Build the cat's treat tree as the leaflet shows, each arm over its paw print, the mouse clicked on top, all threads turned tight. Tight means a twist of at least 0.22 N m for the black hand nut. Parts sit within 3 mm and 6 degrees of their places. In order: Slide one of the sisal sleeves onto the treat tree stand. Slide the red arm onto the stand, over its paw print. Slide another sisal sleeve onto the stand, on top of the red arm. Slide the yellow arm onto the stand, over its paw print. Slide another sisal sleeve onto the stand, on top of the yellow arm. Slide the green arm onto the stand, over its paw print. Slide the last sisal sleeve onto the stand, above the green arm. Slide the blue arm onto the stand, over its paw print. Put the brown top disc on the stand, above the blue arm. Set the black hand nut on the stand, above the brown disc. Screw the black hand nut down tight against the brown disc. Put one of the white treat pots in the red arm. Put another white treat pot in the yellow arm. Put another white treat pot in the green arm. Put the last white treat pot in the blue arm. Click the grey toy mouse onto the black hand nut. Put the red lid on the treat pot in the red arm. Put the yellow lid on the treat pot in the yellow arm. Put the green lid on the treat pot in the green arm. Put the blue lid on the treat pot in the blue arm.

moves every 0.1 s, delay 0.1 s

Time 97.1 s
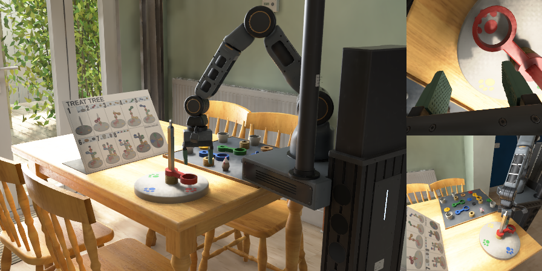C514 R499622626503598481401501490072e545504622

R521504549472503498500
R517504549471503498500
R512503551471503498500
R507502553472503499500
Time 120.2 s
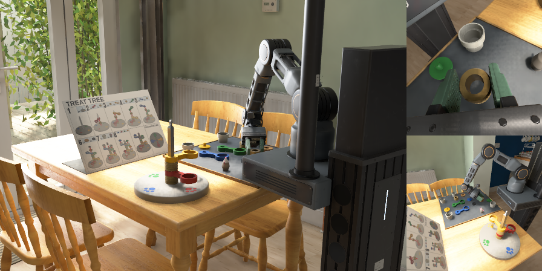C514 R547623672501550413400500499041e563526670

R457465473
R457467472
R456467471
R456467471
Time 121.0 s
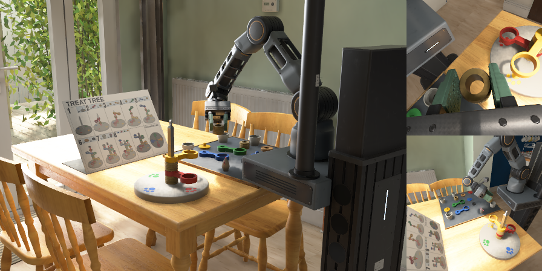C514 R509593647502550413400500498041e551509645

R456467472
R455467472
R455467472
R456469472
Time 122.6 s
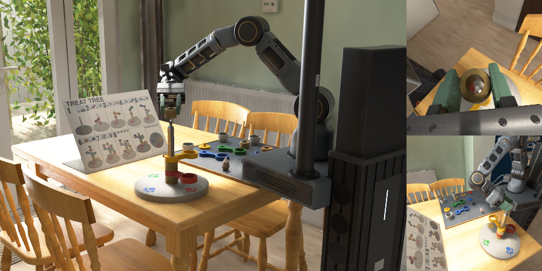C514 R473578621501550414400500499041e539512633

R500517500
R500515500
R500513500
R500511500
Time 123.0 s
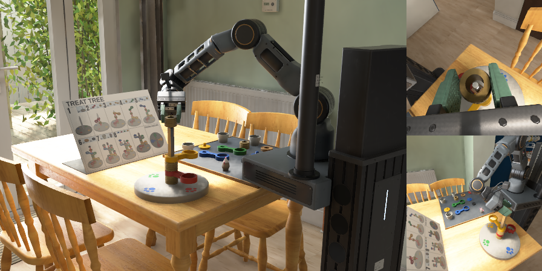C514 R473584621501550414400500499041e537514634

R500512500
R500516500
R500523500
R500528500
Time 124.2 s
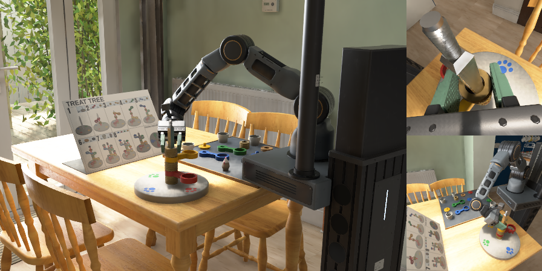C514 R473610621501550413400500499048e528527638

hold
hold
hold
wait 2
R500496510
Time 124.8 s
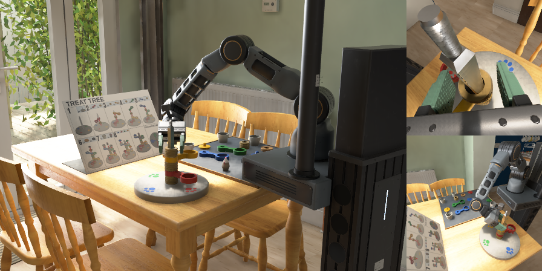C514 R473610621501550413400500499060e528527638

R500493520
R503493527
R508495532501499500500
R518500539503497500500
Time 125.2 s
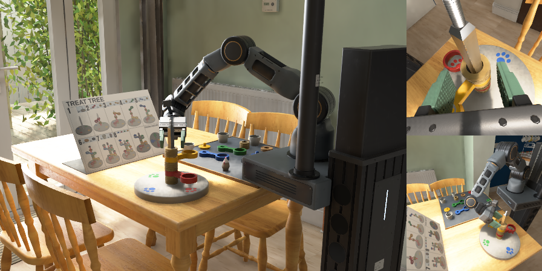C514 R475607633501551414400500499060e531528643

R528506545506495500500
R535510549511492501500
R538513549516488502513
R539514549520486503500
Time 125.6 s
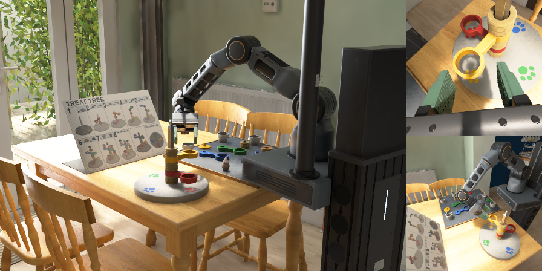C514 R489611654510563423401499487060e536527651

R539514551522484504500
R539515552522483505500
R538515551521483506500
R538514552521483508500
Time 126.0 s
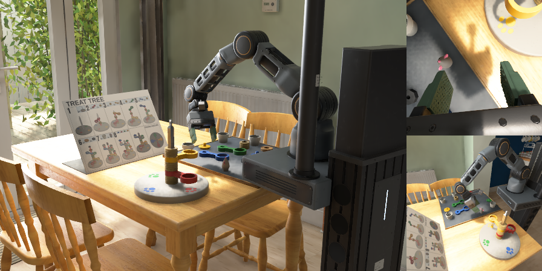C514 R504617674519583447406499466073e542523653

R537513552521483509500
R537513552521483511500
R536513551520483512500
R536512550517485511500
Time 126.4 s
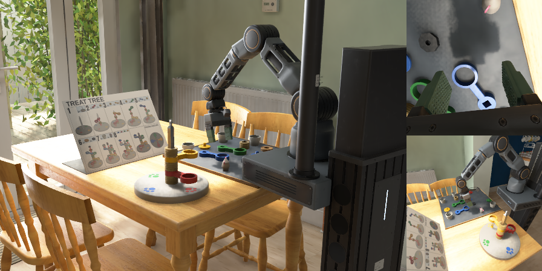C514 R520623696514597479418499443073e551518656

R535512549514487510500
R533512546510491508500
R530513540506495505500
R521513528503497502500
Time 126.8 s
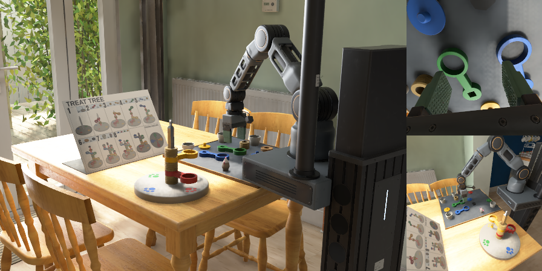C514 R537629719501600498429499430073e562520665

R512512517
R505507507
R502502502
hold
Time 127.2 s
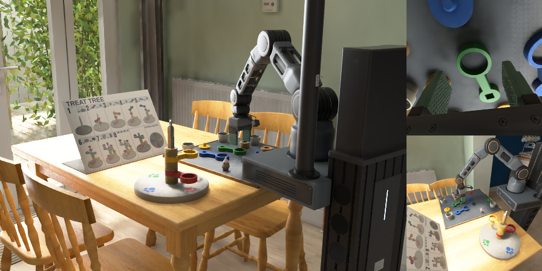C514 R540632724501600499430500429073e564523668

hold
R499507500
R499515500
R500520500
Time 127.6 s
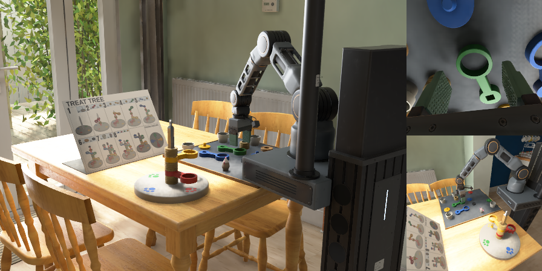C514 R540635724501600499430500429073e563525669

R500521499
R500518499
R500514500
R500508500
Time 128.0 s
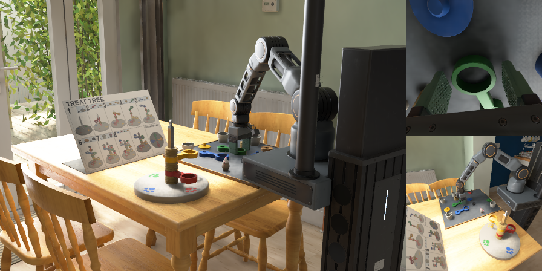C514 R540643724501600499430500429073e562529672

hold
hold
R500500500501500500473
hold
hold
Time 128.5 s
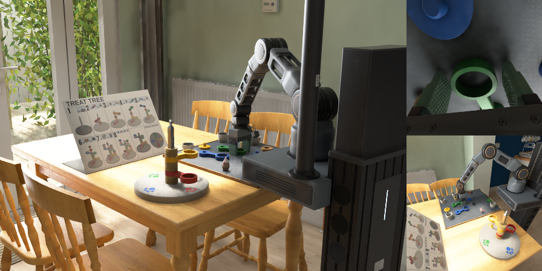C514 R540644724501600500430500429073e562530672

hold
hold
hold
hold
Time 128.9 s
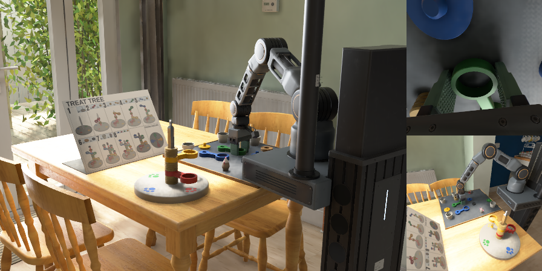C514 R540644724501600500430500429056e562530672

hold
R500490500
R499479498
R493468492500497500500
R485460486499492500500
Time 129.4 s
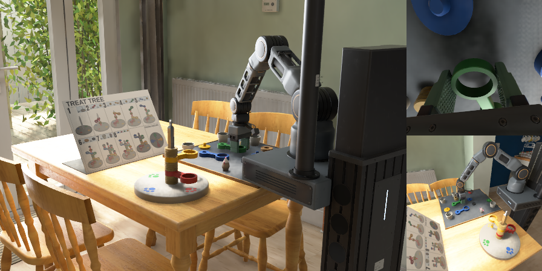C514 R539638723501600500430500428056e562524669

R477459477499484500500
R470462470500475500500
R467468467500466500500
R466474465499460500500
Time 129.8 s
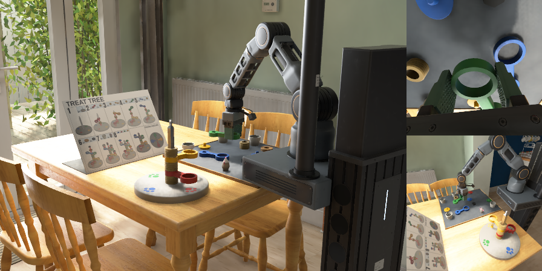C514 R528621712501600500455501411056e560513656

R465477465499457500500
R465479465500456500500
R466480466500456501500
R465479466499456501500
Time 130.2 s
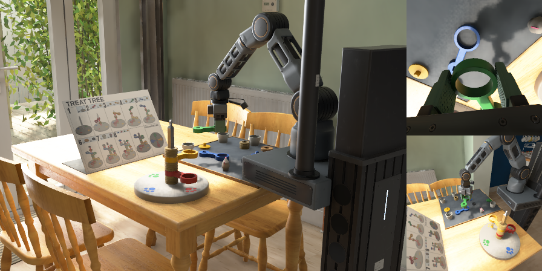C514 R513610696501600500520500402056e556507645

R465479466500456500500
R465479466500456500500
R466479466499456500500
R466480466499457501500
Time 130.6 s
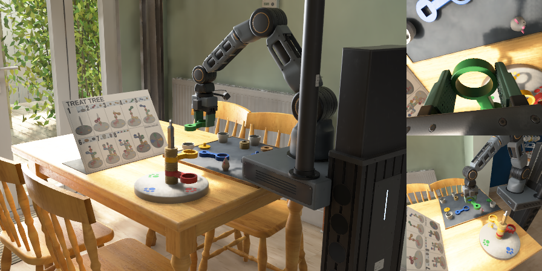C514 R498601681501600500577500436056e552504636

R465479466500456501500
R466479466500456500500
R465479465499457500500
R464479464499459500500
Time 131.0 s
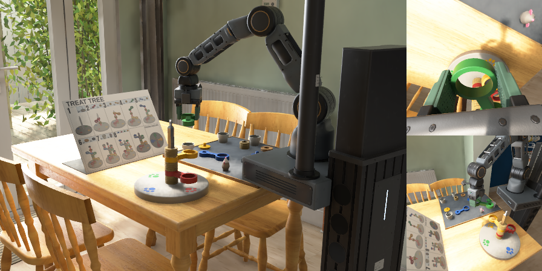C514 R482592666501600500600499500056e548504629

R464479463500464501500
R463478462500471501500
R465480464499480500500
R468484468499488500500
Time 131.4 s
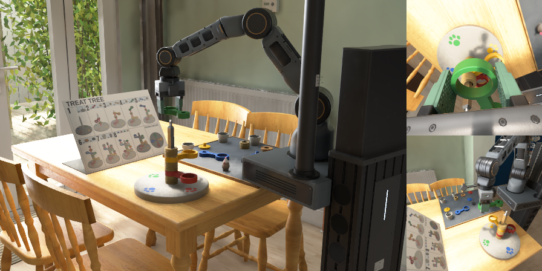C514 R466582649500600500587500548056e542507623

R477493478
R486499486500499501500
R494501494
R499501499500500500500
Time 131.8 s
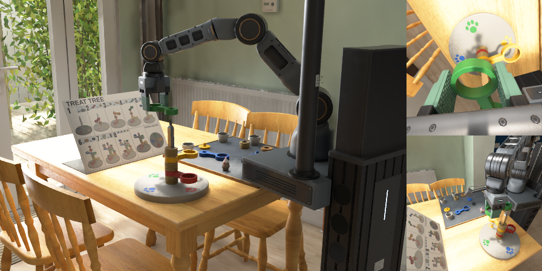C514 R457579640500600500584500555056e538510621

hold
hold
R500505500
R500511500
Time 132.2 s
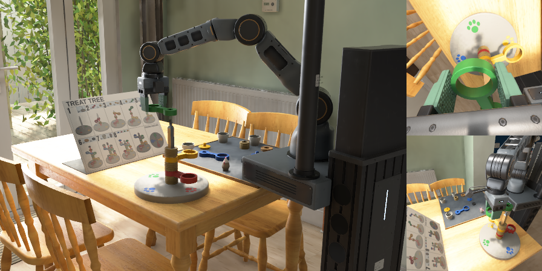C514 R457580640500600500584500555056e537510621

R500515500
R501515500500499500500
R501515500
R500515500
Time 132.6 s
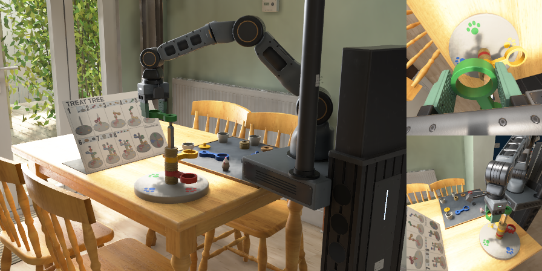C514 R457585640500600500583500555056e536511621

R500513500
R500511500
R500512500
R500515500
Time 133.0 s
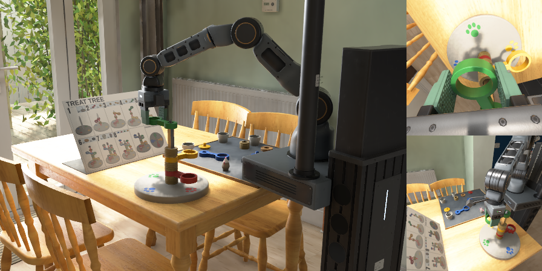C514 R457592640500600500583500555056e534513622

R500522501
R500528501
R500526501
R500520500500500500500
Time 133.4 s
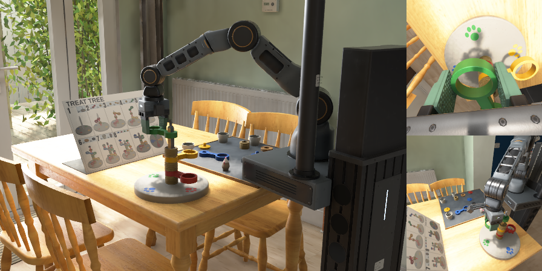C514 R457601640500600500583500555056e532515622

R500514500
R500509500500500500517
R500504500
hold
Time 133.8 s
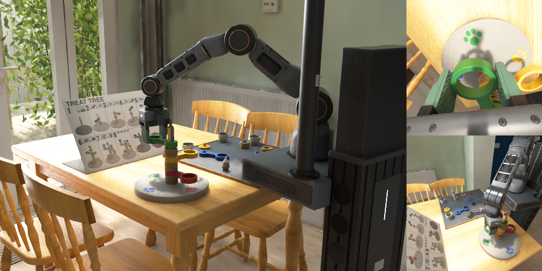C514 R457608640500600500583500555056e530518623

hold
hold
hold
hold
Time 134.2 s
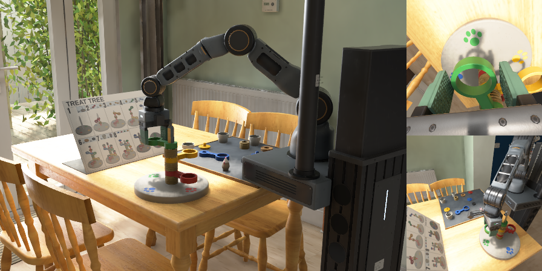C514 R457608640500600500583500555073e530518623

hold
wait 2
R500491501
R501482502
R505480510
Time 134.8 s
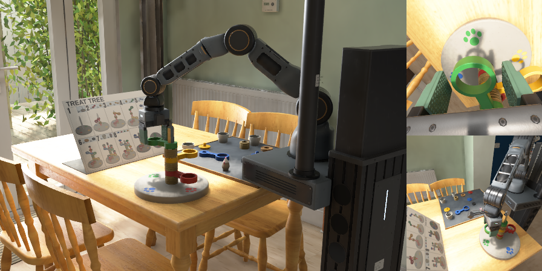C514 R457605640500600500583500555073e531516623

R512484520501501500500
R520493534503504501500
R526501545504508502500
R528507551507513504500
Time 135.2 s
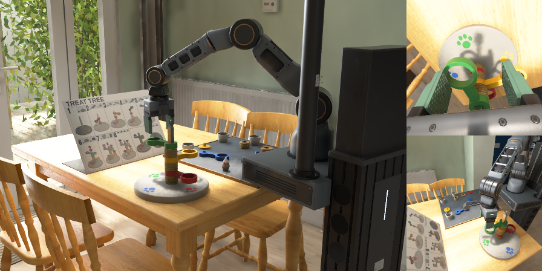C514 R464600651499600503586499551073e537512627

R529511553511518505488
R531513552514522504500
R532513553516525504500
R533513553518527503500
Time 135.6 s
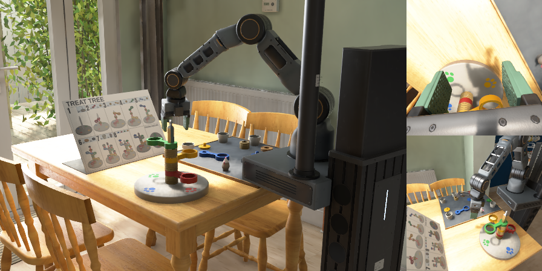C514 R477605675496598521597499524066e543509633

R535512552519527501500
R537512549518527499500
R540513549518528497500
R541512548518527495500
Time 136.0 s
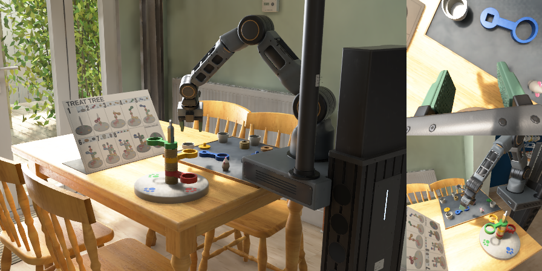C514 R493611697509589545599499483061e543512640

R543512546518527493500
R545511543517527492500
R547511541516527490500
R548511539514526489500
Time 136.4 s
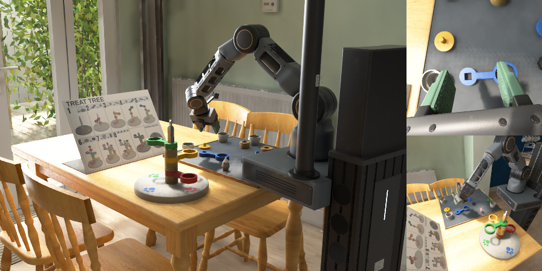C514 R513616717539573556583498445061e540523651

R548511538513525488500
R547511537511521489500
R546512536508517491500
R544513534505512494500
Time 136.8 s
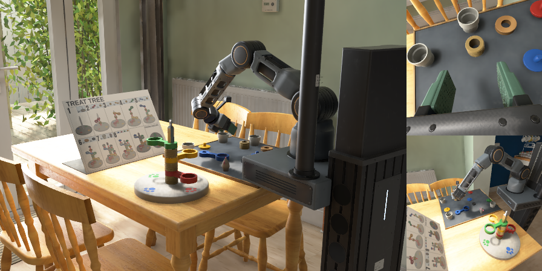C514 R534621734568555549559499419061e542538665

R538514530503507496500
R527514522
R514513513501501499500
R505507505
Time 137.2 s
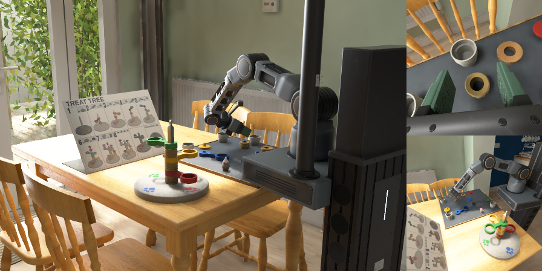C514 R548627746575550544551499414061e547546672

hold
R500500500
hold
R500501500
R500506500
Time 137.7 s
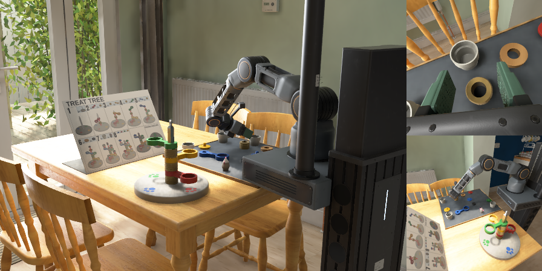C514 R549628746575549544551499414061e547547672

R500512500
R499516500
R500518500
R500516500
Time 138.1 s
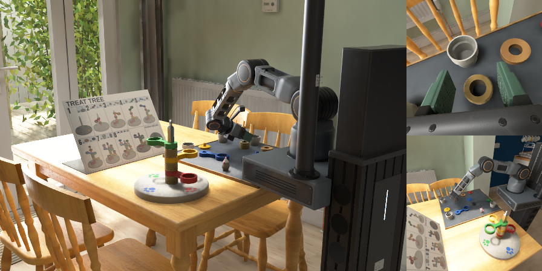C514 R549633746575549544551499414061e546551673

R500512500
R500506500
hold
hold
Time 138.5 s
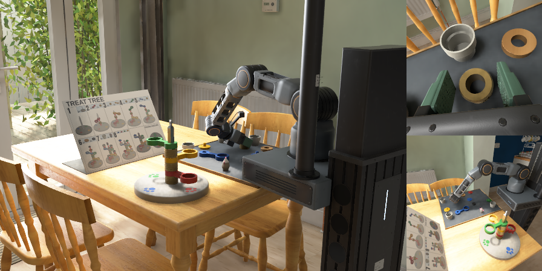C514 R549638746575549544551499414061e546555673

R500500500499500500473
hold
R500500500500500500500
hold
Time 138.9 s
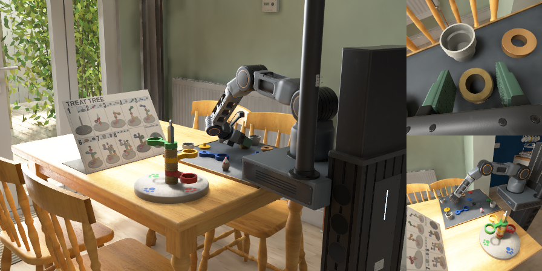C514 R549638746575550543551498414054e546555673

hold
hold
hold
hold
R499490498
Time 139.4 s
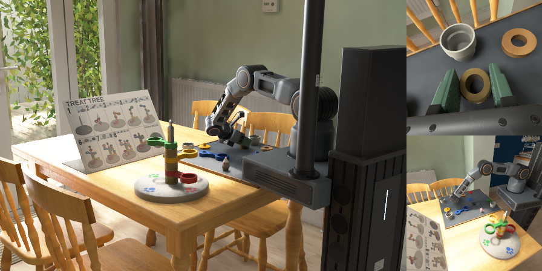C514 R549638746575550543551499414041e546555673

R497480494500499500490
R489472482500498500500
R481468469500497500500
R476468459500493500500
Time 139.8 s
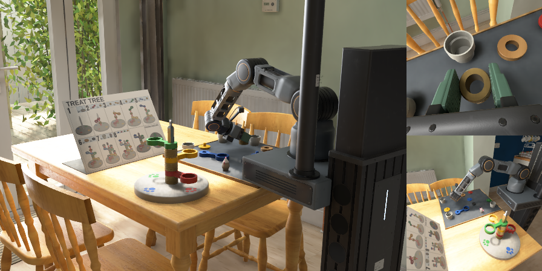C514 R546629741574550546553499415041e544542668

R473471454500489500500
R470474453500485500500
R469476453500482499500
R469476452499479499500
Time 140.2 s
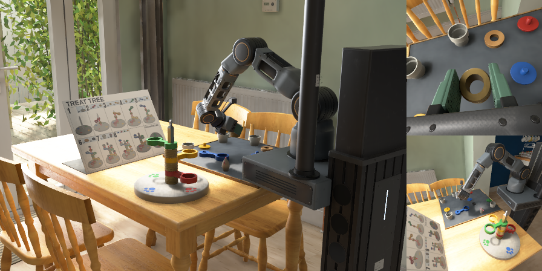C514 R533616721563549560569499428041e540524652

R469477452499478500500
R468477452500478500500
R467477452500477500500
R468477452499477500500
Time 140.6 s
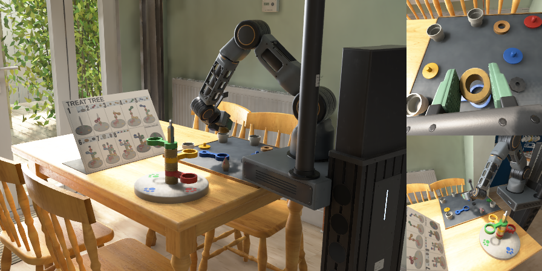C514 R521607702543549575587499451041e541513638

R468476451500477500500
R466476450500477500500
R466477450500477500500
R467477451500477500500
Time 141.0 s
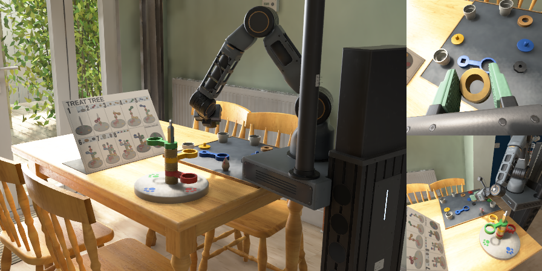C514 R505595677511549586599498488041e549501619

R467476450499477500500
R467477450499478500500
R467477450500479500500
R467477449500482500500
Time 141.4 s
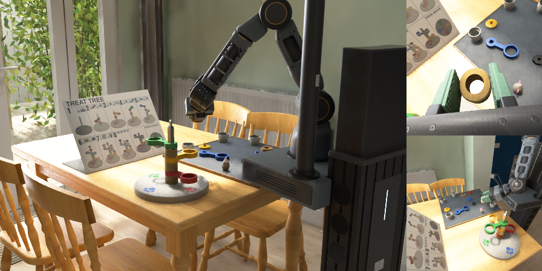C514 R491585655482550585597498522041e557496609

R468477449500486500500
R470478452500490500500
R473482456499494500500
R480491468499497500500
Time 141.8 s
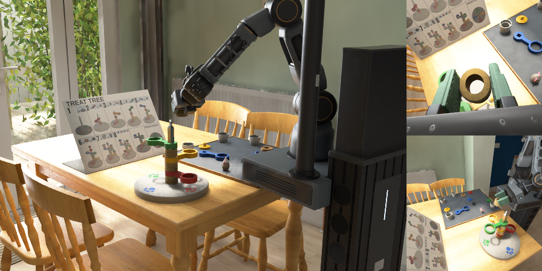C514 R478575633466550580592498540041e558496603

R488499480
R494502491
hold
hold
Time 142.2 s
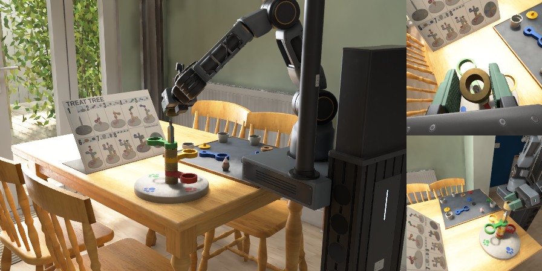C514 R473574626465550579591498542041e556497601

hold
hold
R498505501
R496511502501500501500
R496515502
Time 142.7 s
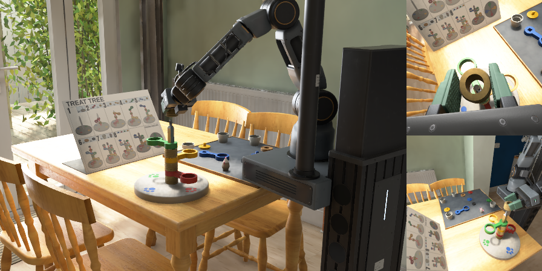C514 R472575626465550579591498542041e554498601

R498517501
R500517501
R500515500
R500514500
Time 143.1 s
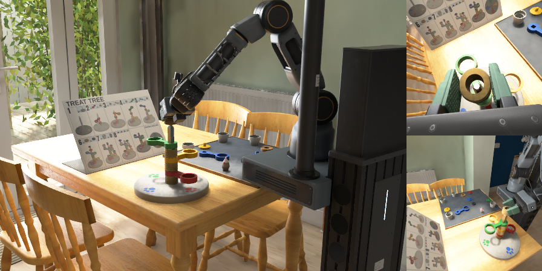C514 R471583626464549579591499542041e549500600

R501513500
R501515500
R500518500
R500521500
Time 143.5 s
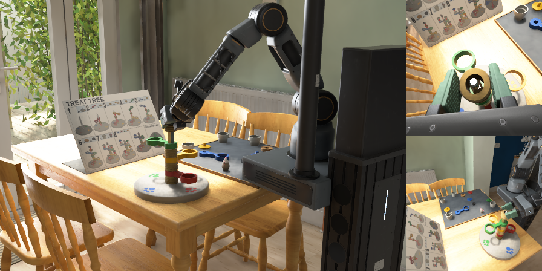C514 R472589626464549579591499542041e545503599

R500520500
R500516500
R500510500500500500520
R500505500
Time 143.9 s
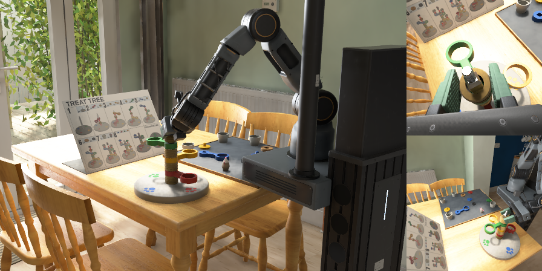C514 R472597626464549579591499542041e541506598

hold
hold
hold
hold
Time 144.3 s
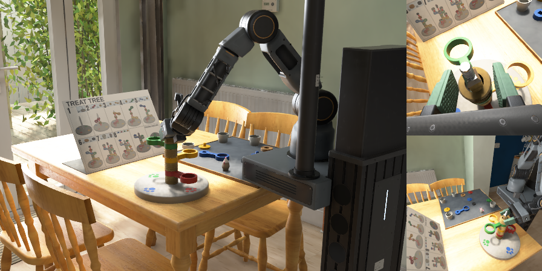C514 R471598626464549579591499542060e541507598

hold
hold
R502491496
R505480490
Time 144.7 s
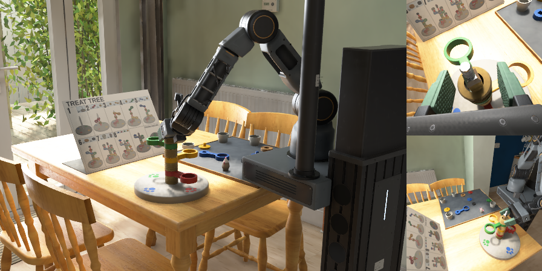C514 R472598626464549579591498542061e542506598

R508469484499501500500
R509463481499502499500
R510468485499503499500
R512479492498505499500
